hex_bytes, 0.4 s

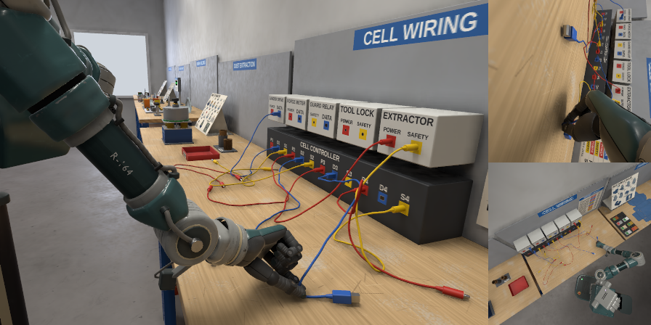R 92 324 446, 76 62 -20, 26 -1 97, 0, tips 15 40 125, 17 51 125, 6 45 63, -10 43 56, -22 42 51. Base. Camera 339, 0 25 97, 100 -1 0

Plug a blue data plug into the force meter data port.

8178077EB8118077F8FFF800800800800800800800800800800800800800800800800800800
